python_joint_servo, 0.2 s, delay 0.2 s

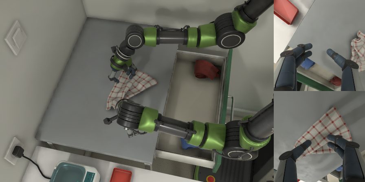R joints -16 22 72 22 -59 144, 638 -25 201, 3 0 -100, -68 -73 -2, 42, tips 0 -30 145, 12 29 147, -12 29 147. L joints 4 6 100 33 -82 126, 539 196 227, 0 0 -100, 62 -79 0, 38, tips 0 28 145, 12 -27 147, -12 -27 147. Torso joints 684. Base. Camera 304 627 1277, 20 -48 -85, -96 -28 -7
right.servo_j([-0.280, 0.389, 1.265, 0.385, -1.037, 2.505])
right.gripper.move(0.042)
right.move_thumb(0.000, -0.030, 0.145)
right.move_index(0.012, 0.029, 0.147)
right.move_middle(-0.012, 0.029, 0.147)
left.servo_j([0.074, 0.100, 1.740, 0.569, -1.432, 2.199])
left.gripper.move(0.038)
left.move_thumb(0.000, 0.028, 0.145)
left.move_index(0.012, -0.027, 0.147)
left.move_middle(-0.012, -0.027, 0.147)
torso.move(0.684)
base.move(0.000, 0.000, 0.000)

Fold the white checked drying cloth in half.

right.servo_j([-0.208, 0.327, 1.354, 0.268, -1.029, 2.715])
right.move_middle(-0.012, 0.029, 0.146)
left.servo_j([-0.098, 0.312, 1.408, 0.501, -1.224, 2.312])
left.move_thumb(0.000, 0.028, 0.146)
left.move_middle(-0.012, -0.028, 0.147)
